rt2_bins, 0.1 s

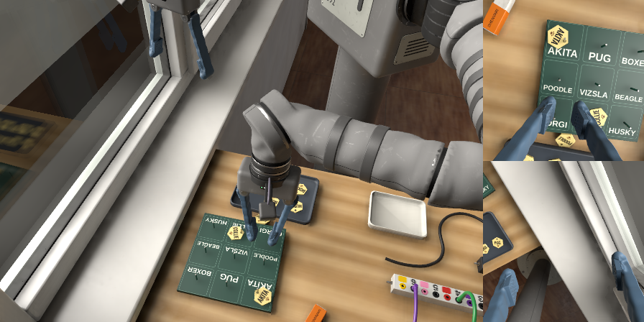R 491 0 1087, 0 0 -100, 54 -84 0, 124. L 454 343 904, 9 12 -99, 79 -61 0, 22. Camera 642 687 1532, -26 -62 -74, -92 39 0

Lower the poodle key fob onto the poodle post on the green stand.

0 128 128 128 128 128 128 0 127 125 128 132 124 129 209
